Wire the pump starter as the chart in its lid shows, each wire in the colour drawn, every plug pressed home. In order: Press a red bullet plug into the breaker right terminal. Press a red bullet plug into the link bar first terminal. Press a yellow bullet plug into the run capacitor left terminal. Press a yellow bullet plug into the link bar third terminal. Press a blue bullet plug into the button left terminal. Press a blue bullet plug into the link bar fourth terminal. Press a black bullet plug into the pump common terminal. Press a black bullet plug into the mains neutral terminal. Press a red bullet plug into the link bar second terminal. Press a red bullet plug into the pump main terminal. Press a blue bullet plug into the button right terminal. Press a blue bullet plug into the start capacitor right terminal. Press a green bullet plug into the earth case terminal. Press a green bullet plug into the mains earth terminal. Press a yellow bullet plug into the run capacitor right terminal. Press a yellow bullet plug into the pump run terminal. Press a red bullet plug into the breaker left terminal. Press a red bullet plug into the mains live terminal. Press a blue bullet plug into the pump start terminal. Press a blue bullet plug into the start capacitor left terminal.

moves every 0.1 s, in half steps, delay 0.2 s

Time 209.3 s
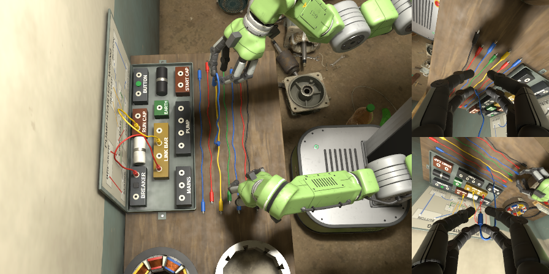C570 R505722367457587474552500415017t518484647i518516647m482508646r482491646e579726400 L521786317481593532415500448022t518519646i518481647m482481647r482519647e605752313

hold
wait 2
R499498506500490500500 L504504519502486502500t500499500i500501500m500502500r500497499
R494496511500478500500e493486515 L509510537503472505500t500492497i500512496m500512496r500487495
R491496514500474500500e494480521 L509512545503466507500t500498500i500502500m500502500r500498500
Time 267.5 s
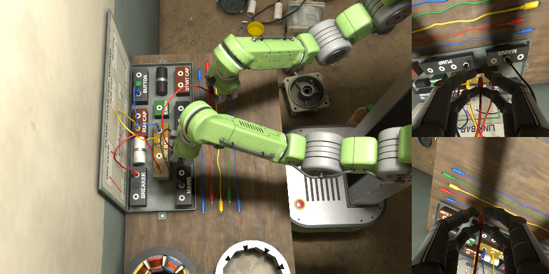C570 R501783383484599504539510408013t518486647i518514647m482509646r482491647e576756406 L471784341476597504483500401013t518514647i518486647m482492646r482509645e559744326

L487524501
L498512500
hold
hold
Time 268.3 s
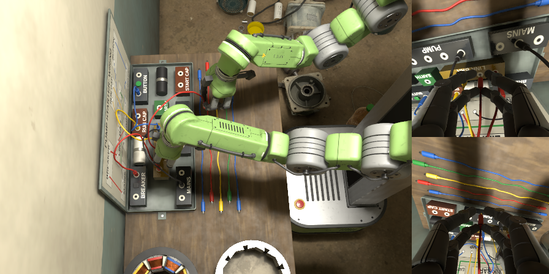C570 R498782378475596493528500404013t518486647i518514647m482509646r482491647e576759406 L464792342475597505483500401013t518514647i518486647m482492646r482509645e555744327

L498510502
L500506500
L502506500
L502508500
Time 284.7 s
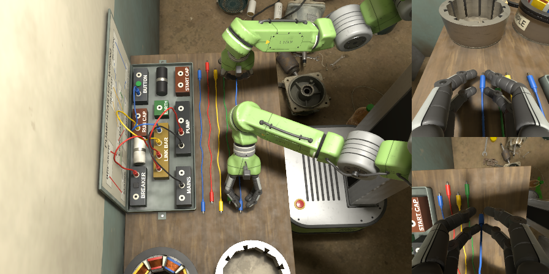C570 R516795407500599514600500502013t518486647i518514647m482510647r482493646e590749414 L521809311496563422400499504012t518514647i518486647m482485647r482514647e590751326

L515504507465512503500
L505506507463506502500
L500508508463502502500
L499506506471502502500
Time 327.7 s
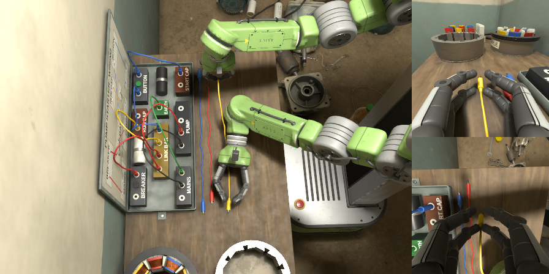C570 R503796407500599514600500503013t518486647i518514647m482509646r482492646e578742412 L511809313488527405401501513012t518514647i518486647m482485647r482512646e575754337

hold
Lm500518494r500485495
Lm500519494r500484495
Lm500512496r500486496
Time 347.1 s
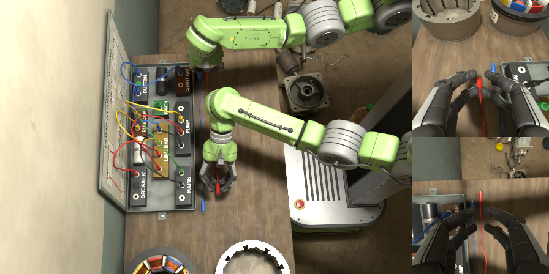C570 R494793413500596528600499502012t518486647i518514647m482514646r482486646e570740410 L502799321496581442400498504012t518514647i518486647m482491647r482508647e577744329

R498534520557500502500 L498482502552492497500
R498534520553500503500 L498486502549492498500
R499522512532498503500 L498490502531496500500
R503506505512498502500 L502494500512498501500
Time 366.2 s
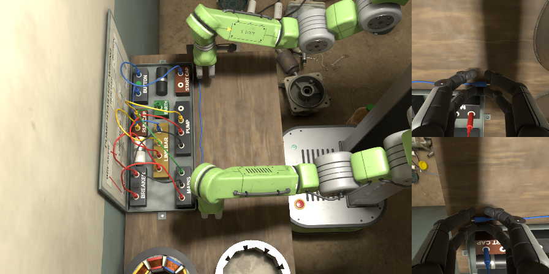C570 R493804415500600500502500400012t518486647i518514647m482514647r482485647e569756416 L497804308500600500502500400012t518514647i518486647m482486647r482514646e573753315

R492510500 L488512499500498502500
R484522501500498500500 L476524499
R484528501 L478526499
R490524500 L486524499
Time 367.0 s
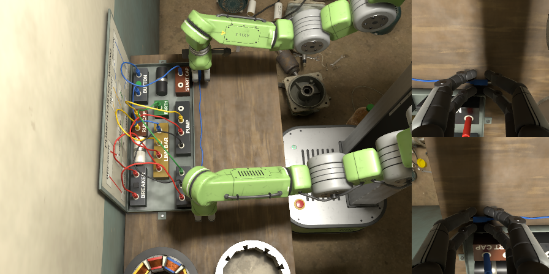C570 R490811415500600500503500400012t518486647i518514647m482514647r482485647e567756416 L493811307500600500503500400012t518514647i518486647m482486647r482514646e570754315

R519502498 L518502502
R532498494 L529500506
R540498494 L539498508
R540498494 L539496508
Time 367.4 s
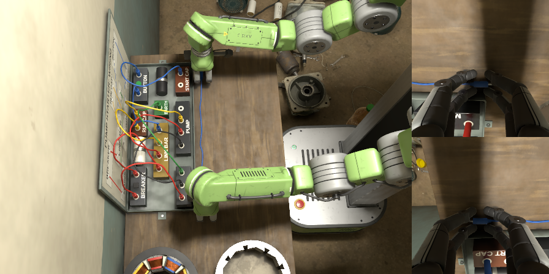C570 R492812414500600500503500400012t518486647i518514647m482514647r482485647e570758416 L495812308500600500503500400012t518514647i518486647m482486647r482514646e573755315

R529498498 L527498506
R512492501 L512494502
R498476500e492484500 L498476500e498500500
R492460498500496498500 L492460500498504498500
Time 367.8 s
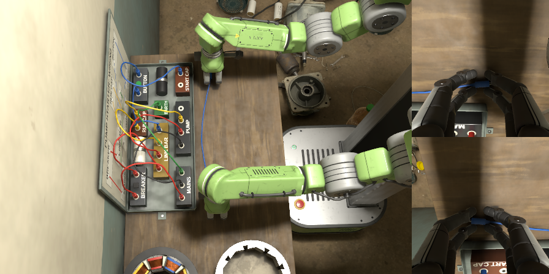C570 R499811413499600500503500400012t518486647i518514647m482514647r482485647e576759416 L502811309499600500503500400012t518514647i518486647m482486647r482514646e578757316

R496462499502478498500 L494466501492518490500
R502472500505460497500 L500482500485536483500
R506480501505450495500 L502490500482546478500
R504482499505446495500 L502492502480548477500
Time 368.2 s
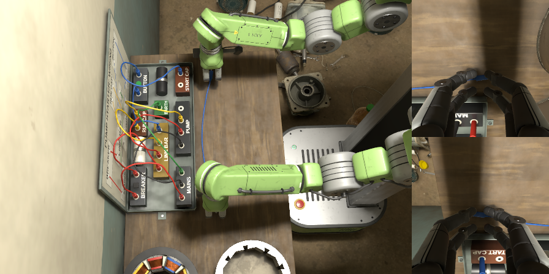C570 R498805413500600501513501401012t518486647i518514647m482514647r482485647e574755416 L500806309504600496494496400012t518514647i518486647m482486647r482514646e574753317

R504482499505446495500 L501494504480546477500
R502482498505446495500 L501494504480546477500
R502482498505446495500 L502496502480548477500
R503482496505446495500 L501494504482548478500
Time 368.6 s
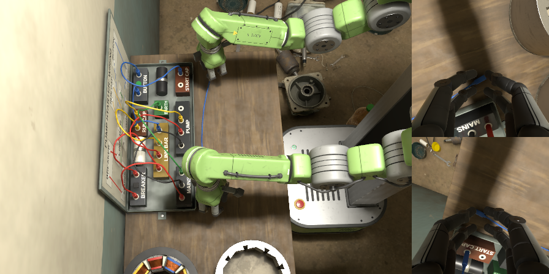C570 R499801413503600506550503413012t518486647i518514647m482514647r482485647e572752415 L501804309516596479460487409012t518514647i518486647m482486647r482514646e567748320

R503480496505446495500 L501494506482548478500
R501480496505446495500 L501494506482546480500
R501482494505448495500 L501496504480546479500
R501482494505448497500 L501496506480546477500
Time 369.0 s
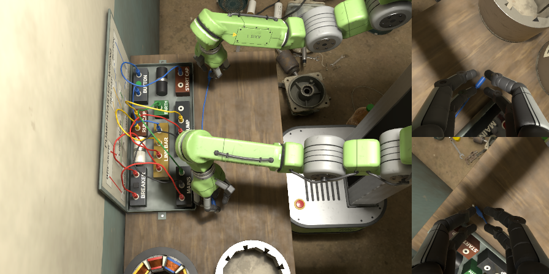C570 R498797413503599511582503443012t518486647i518514647m482514647r482485647e572749414 L500803309520588458426486435012t518514647i518486647m482486647r482514646e564744325

R499482494503446496500 L500496508480548477500
R499482494505446495500 L500496508482548478500
R500482492505446495500 L502498509482546478500
R502482492505450497500 L503498507482544480500
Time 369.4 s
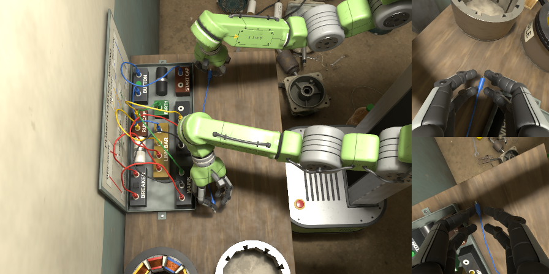C570 R498794412502599514597502474012t518486647i518514647m482514647r482485647e572746413 L500802310517579441408491462012t518514647i518486647m482486647r482514646e564743329

R501488494502468498500 L503498505488528487500
hold
hold
hold
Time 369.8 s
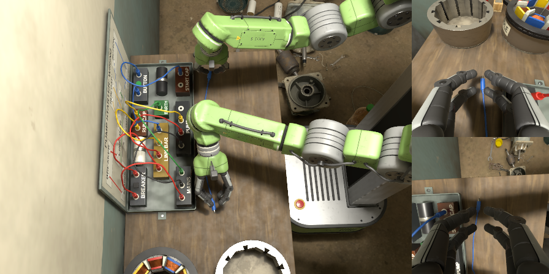C570 R498791411499598517600500503012t518486647i518514647m482514647r482485647e573744412 L500802311510571430401500486012t518514647i518486647m482486647r482514646e566743331

R502498500
hold
L502498498
hold
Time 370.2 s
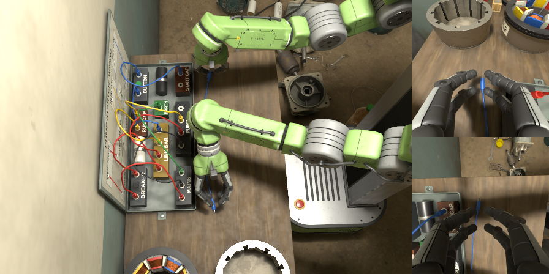C570 R498791411499599517600500503012t518486647i518514647m482514647r482485647e573744412 L500802311510571430401500486012t518514647i518486647m482486647r482514646e566743331

hold
L502500498
Le498480500
Re498502500 Le496480501
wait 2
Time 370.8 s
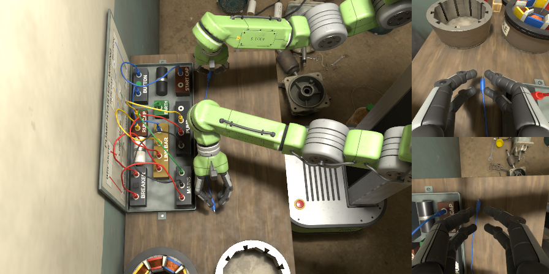C570 R498791411499599517600500503012t518486647i518514647m482514647r482485647e573744412 L500802311510571430401500486012t518514647i518486647m482486647r482514646e566741331

L498514498500504500500
L495528497500508500500
L496532497498506502500
L500526500494504501500
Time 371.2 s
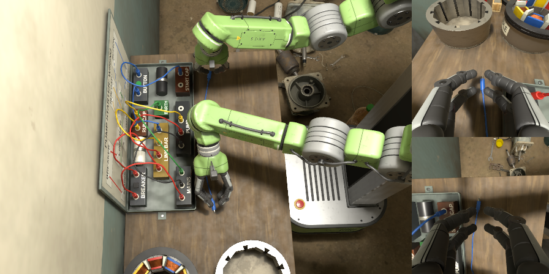C570 R498791411499599517600500503012t518486647i518514647m482514647r482485647e573744412 L500804311509571430401500487012t518514647i518486647m482486647r482514646e565742331

L509516504486510499500
L515506507478518499500
L515500507471520500500
L513500507467516499500
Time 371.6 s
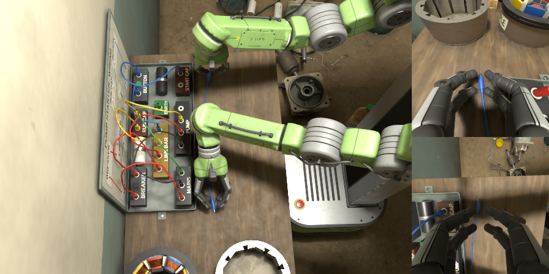C570 R498791411499599517600500503012t518486647i518514647m482514647r482485647e573744412 L500809311505565424400500494012t518514647i518486647m482486647r482514646e567745333

L509504506465510501500
L505506505465506501500
Re498498500 L499508506463502500500e455500538
L496508507465502499500
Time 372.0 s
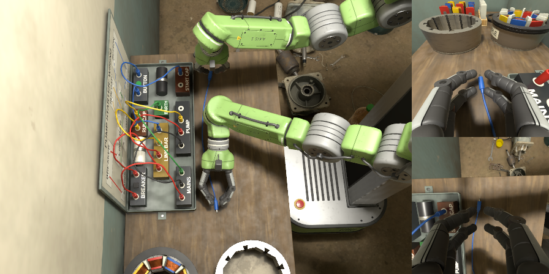C570 R498791411499599517600500503012t518486647i518514647m482514647r482485647e573744412 L501809312496543410400500504012t518514647i518486647m482486647r482514646e565746338

L499504504480500500500
L502502498494500501500
Lm500502499
Lr500501501
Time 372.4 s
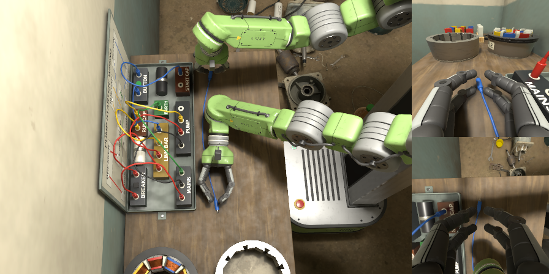C570 R498791411499599517600500503012t518486647i518514647m482514647r482485647e573744412 L501809313496527404400501505012t518514647i518486647m482485647r482514646e558745344

hold
hold
Lm500516495r500485495
Lm500518494r500481493
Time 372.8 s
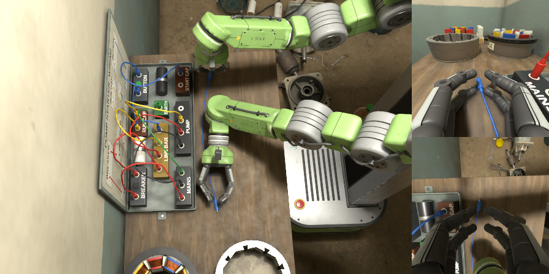C570 R498791411499599517600500503012t518486647i518514647m482514647r482485647e573744412 L501809313495527404400501505012t518514647i518486647m482486646r482514646e558745344

Lm500512497r500485495
Lm499510497r498488496
Lm499510496r498488495
Lm499510496r497488495
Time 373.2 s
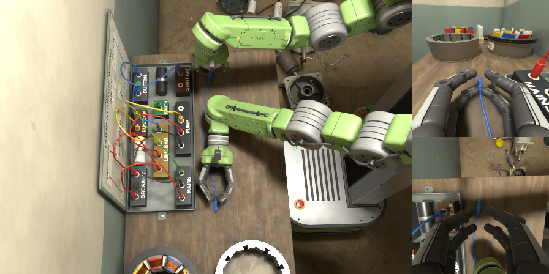C570 R498791411499599517600500503012t518486647i518514647m482514647r482485647e573744412 L500809313495527404400501505012t518514647i518486647m482491646r482509646e558745344

hold
hold
hold
L503486496e512506492
L502472498504498499500e524508485
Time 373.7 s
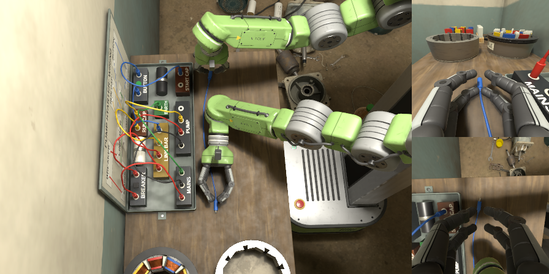C570 R498791411499599517600500503012t518486647i518514647m482514647r482485647e573744412 L500809313495527404400501505012t518514647i518486647m482491646r482509646e558745344

L500468498522498501500
L498470500541498500500
L498472498549496500500
L498474500551496500500
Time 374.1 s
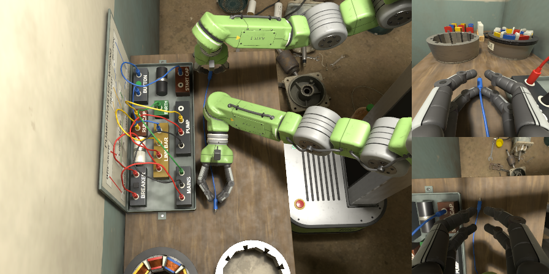C570 R498791411499599517600500503012t518486647i518514647m482514647r482485647e573744412 L500804313496542409400500504012t518514647i518486647m482491646r482509646e566747338

L496478499553496499500
R500502500504500499500 L496478501553498499500
R500514498523504499500 L496478501553496501500
R501526496543508499500 L496480499551496500500
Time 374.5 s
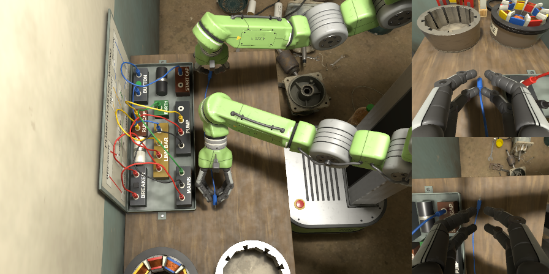C570 R498791411500598518600500503012t518486647i518514647m482514647r482485647e573744412 L499800314498573432400499502012t518514647i518486647m482491646r482509646e573746331

R501532496555508499500 L496482499551496500500
R499534496557510500500 L498484500553496499500
R499536494557510500500 L498484500553498499500
R501534496553508499500 L496484501549498500500
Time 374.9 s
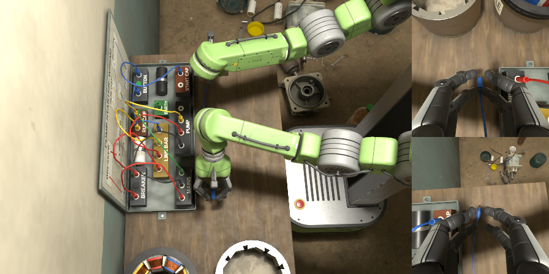C570 R497797411503586551600499496012t518486647i518514647m482514647r482485647e568744405 L498797315500593463400499499012t518514647i518486647m482491646r482509646e574744324

R502520498533504499500 L498490502531498500500
hold
hold
L505498503500500500500
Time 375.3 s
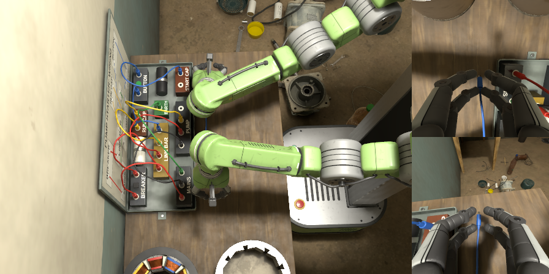C570 R497801411506570571600499492012t518486647i518514647m482514647r482485647e563743398 L497795315500599486400500498012t518514647i518486647m482491646r482509646e574744320

L504498503
hold
hold
hold
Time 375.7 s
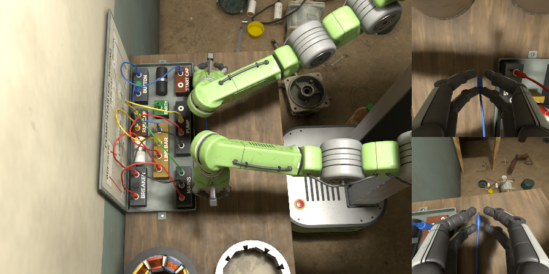C570 R498801411506571571600499492012t518486647i518514647m482514647r482485647e563744399 L498795316500599486400500498012t518514647i518486647m482491646r482509646e574744320

L502500500
R502498500
hold
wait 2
R496516507502504502500
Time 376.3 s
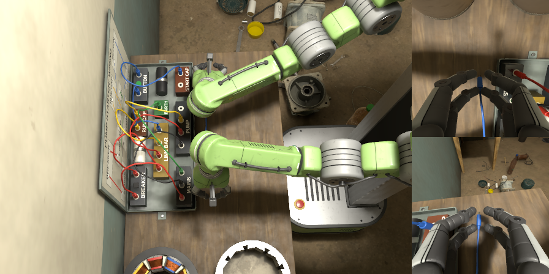C570 R497801411506571570600499492012t518486647i518514647m482514647r482485647e563744398 L498796316500599486400500498012t518514647i518486647m482491646r482509646e574744320

R493534513502508502500
R496536509502506500500
R500528502504500501500
R507516497512488501500
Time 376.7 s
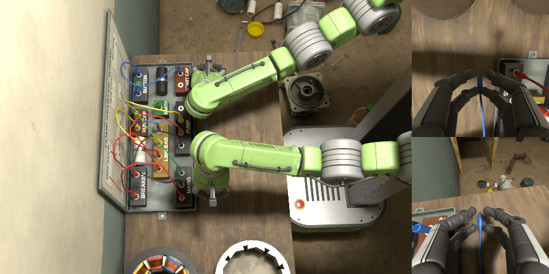C570 R496808413509569571599500488012t518486647i518514647m482514647r482485647e560745398 L497796316500599486400500498012t518514647i518486647m482491646r482509646e574744320

R515506497520478500500 L502498500
R518500494527474499500
R513500495531478500500
R509502494535484501500
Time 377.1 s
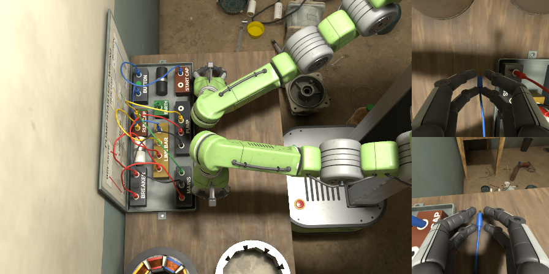C570 R498809412497557582600500503012t518486647i518514647m482514647r482485647e564747396 L498796316500599486400500498012t518514647i518486647m482491646r482509646e574744320

R504504493536490502500
R499506494532496503500
R499508496528498502500
R501508496524500501500
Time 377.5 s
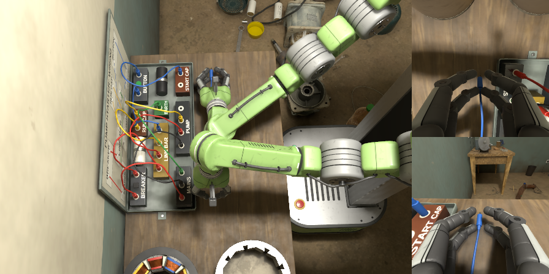C570 R498809411491536593600500509012t518486647i518514647m482515647r482486647e560747389 L497796316500599486400500498012t518514647i518486647m482491646r482509646e574744320

R502504500515500499500
hold
hold
Rm500499500
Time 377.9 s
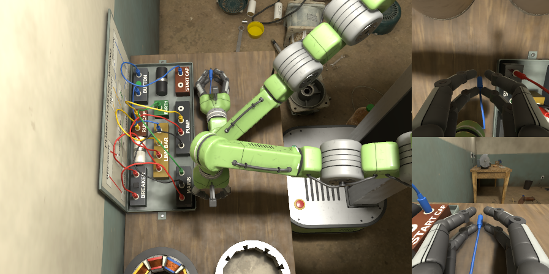C570 R498809410491526596600499510012t518486647i518514647m482515647r482487646e552743383 L497796315500599486400500498012t518514647i518486647m482491646r482509646e574744320

hold
R504502503r500498501
Rm500484495r500515495
Rm500482494r500517494
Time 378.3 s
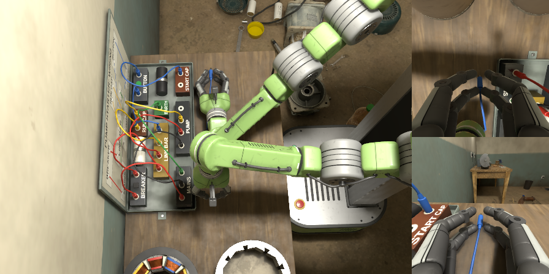C570 R498809410491527596600499510012t518486647i518514647m482514647r482487646e552743383 L498796316500599486400500498012t518514647i518486647m482491646r482509646e574744320

Rm500487496r500514495
Rm499491497r498511496
Rm499491497r498510497
Rm499491497r497510497
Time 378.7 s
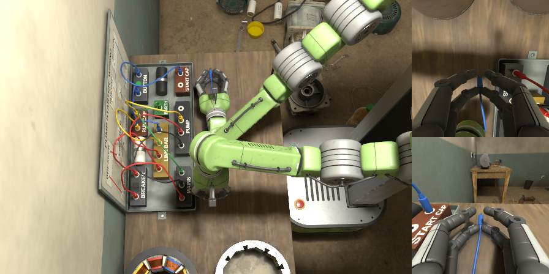C570 R498809410491527596600499510012t518486647i518514647m482508646r482491646e552743383 L497796316500599486400500498012t518514647i518486647m482491646r482509646e574744320

Rm499491497r497509497
Rm499491496r497509496 L502498502
Rm499491496r496508497
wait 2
R503486505
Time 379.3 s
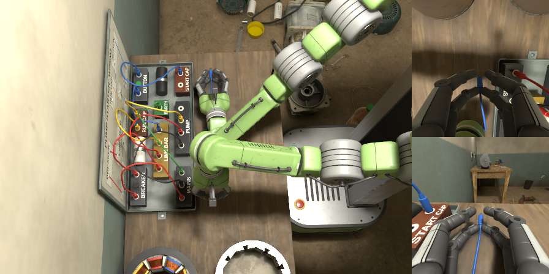C570 R498809410491527596600499510012t518486647i518514647m482508646r482491646e552743383 L497796316500599486400500498012t518514647i518486647m482491646r482509646e574744320

R503470505498502502500e528514522
R505458507485514513500
R506454511472526525500
R504454511465532529500
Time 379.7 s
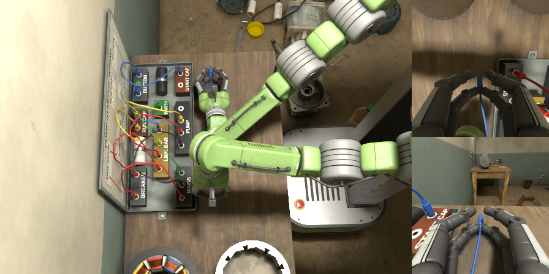C570 R498805410494531595600503506012t518486647i518514647m482508646r482491647e557745387 L497796316500599486400500498012t518514647i518486647m482491646r482509646e574743320

R502456511465534529500 L503496505500496502500
R502458509465534529500 L502486527505478505500
R502458509465534529500 L503476554511460508500
R502460509466534528500 L506470569512452511500
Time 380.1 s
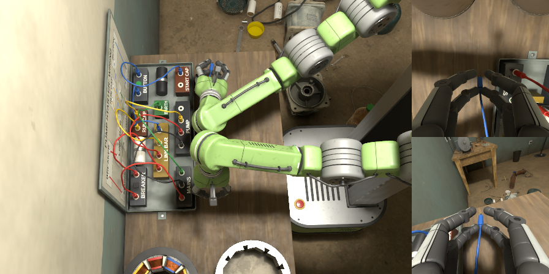C570 R499795412507557582594524475012t518486647i518514647m482508646r482491647e561744395 L497794319499599489401498487012t518514647i518486647m482491646r482509646e574744321

R504464511466534528500 L508468571514450511500
R504470511465534529500 L507468573514448511500
R502476509465534529500 L505472575514448509500
R500480508465534529500 L504476578514448509500
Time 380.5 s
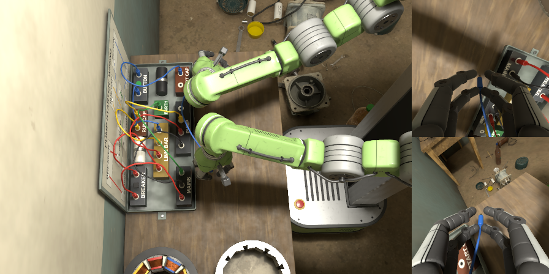C570 R499789413510575565581532450012t518486647i518514647m482508646r482491647e564743401 L498788333494600496410493456012t518514647i518486647m482491646r482509646e576745323

R500484508465534529500 L503480582514450511500
R501484506463534529500 L504484587514450511500
R503486507464534527500 L503486591514448511500
R503486507465534529500 L503486591516448510500
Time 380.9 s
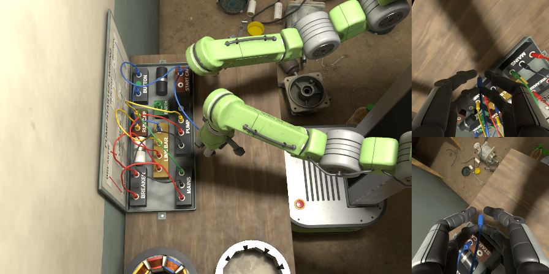C570 R498786414504593537554529421012t518486647i518514647m482508646r482491647e568746408 L498784352486599502437493423012t518514647i518486647m482491646r482509646e576748328

R503488507465534529500 L500486590516450510500
R501486504465532529500 L491490584514454509500
R500486502465532529500 L476498577511460508500
R498488502465534529500 L449512559507472506500
